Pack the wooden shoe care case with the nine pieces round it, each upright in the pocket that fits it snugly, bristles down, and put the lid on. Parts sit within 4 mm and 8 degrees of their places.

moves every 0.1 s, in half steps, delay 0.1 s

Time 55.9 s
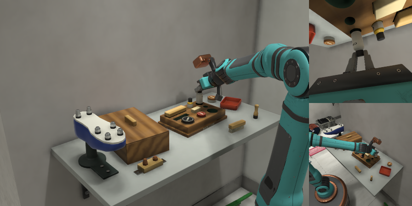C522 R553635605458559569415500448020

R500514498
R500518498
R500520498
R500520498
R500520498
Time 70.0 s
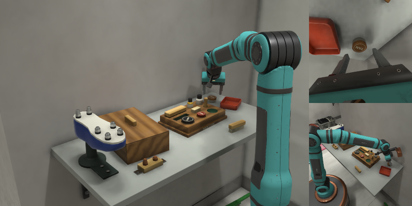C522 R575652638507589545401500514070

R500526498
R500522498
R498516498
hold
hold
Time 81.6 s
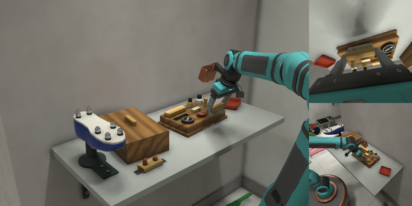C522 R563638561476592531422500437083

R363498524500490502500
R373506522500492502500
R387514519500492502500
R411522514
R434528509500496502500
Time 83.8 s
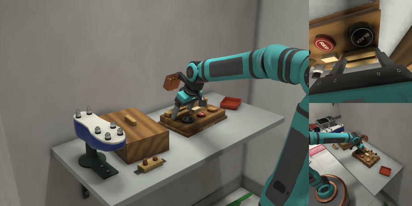C522 R529650567472591530427500431083

hold
R502504498498500498515
R502498498
hold
hold
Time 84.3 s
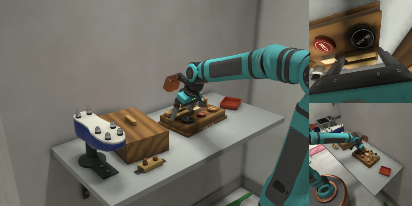C522 R530650567472592529427500431098

hold
hold
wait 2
R500486498
R500476498
R498456496
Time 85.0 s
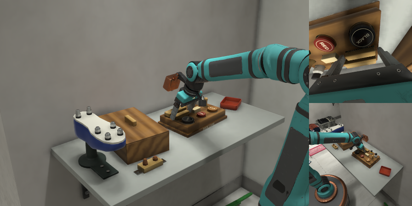C522 R530649567472592529427500431098

R490442492500502500500
R469432477502504502500
R446432462502506502500
R423442445502508502500
R409450436500510502460
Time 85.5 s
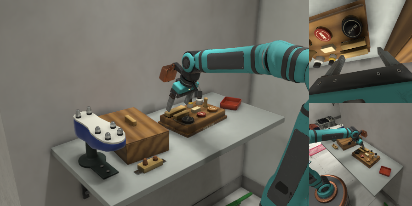C522 R524637563473591531426500433098

R401464430500510502460
R397470427500510502460
R394480425502510502474
R393484427502510502500
R397490429502510502500
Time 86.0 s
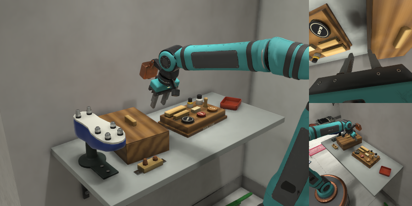C522 R503630549475591534421501439042

R401494430500508502500
R411498436500508502500
R421500444500506502500
R438504457
R454504466500502502500
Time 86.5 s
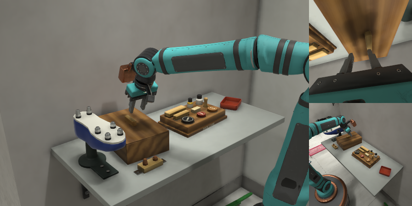C522 R483630536476590536417501444042

R471504479
R485502487500502502500
R494500494
hold
hold
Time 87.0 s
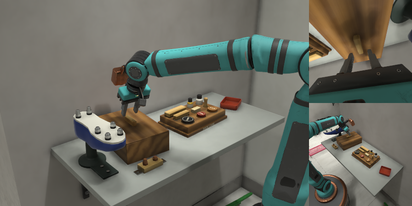C522 R477631532476590537416500445042

hold
R502510500
R502524500
R502538500
R504542498
R504536498
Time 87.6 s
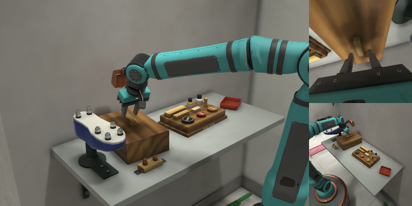C522 R477634532476590537416500445042

R502524498
R502512498
hold
hold
R502498500500500500460
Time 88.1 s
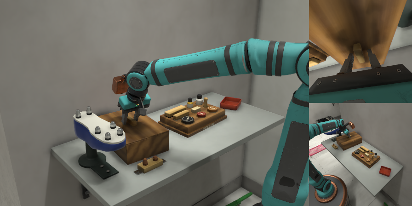C522 R477640532476590536416500445042

R502498500500500500460
R502498500500500500460
R502496498
hold
R502496498500500500473
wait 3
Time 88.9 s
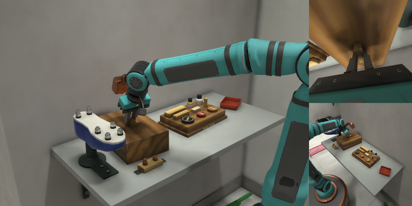C522 R477640532476590536416500445017

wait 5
R502486498
R502472498
R504450500500504500500
R508432504500510500500
R525416515500522500500
R543410526500534500500
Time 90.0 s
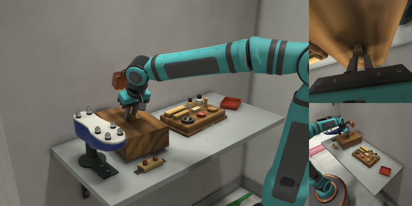C522 R478633532477590537415500447017

R562416539500542500500
R574430549502548500500
R583446554502548500500
R585458558502550500500
R587468558500548500500
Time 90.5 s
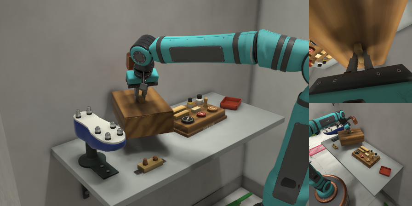C522 R489617540488590542403500474017

R585476558500550498500
R585480556500550498500
R585484556502550498500
R585488556502548500500
R587490558502548500500
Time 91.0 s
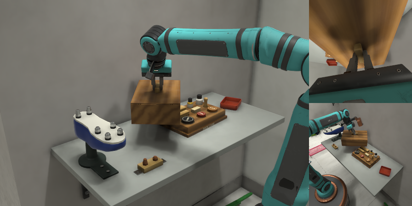C522 R507612553504590542400500510017

R587494558500548498500
R589496558500550498500
R589500560500550498500
R593504562502550498500
R595508564502548498500
